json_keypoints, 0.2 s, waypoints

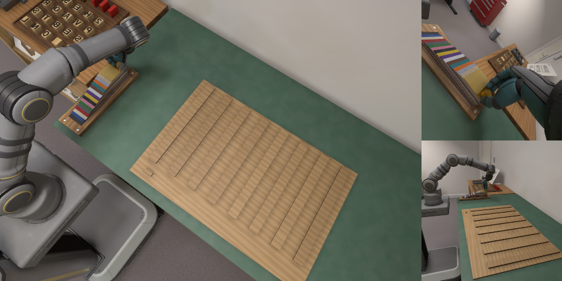R 526 83 950, 1 0 -100, -18 98 0, 22, tips 13 22 105, 18 57 106, 4 57 105. Base. Camera 246 -458 1702, 30 17 -94, 58 -82 4
{"arm": {"points": [525.1, 82.8, 1070.2, 529.9, 61.8, 950.3, 522.4, 103.3, 950.1], "thumb": [12.9, 21.9, 104.6], "index": [17.5, 56.8, 105.7], "middle": [3.7, 56.7, 105.0]}, "base": [0.0, 0.0, 0.000]}

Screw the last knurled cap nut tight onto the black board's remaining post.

{"arm": {"points": [527.0, 80.5, 1068.2, 540.9, 64.7, 948.2, 513.8, 97.2, 948.2], "thumb": [13.0, 21.7, 104.6], "index": [17.5, 56.7, 105.7], "middle": [3.7, 56.2, 104.9]}, "base": [0.0, 0.8, 0.000]}
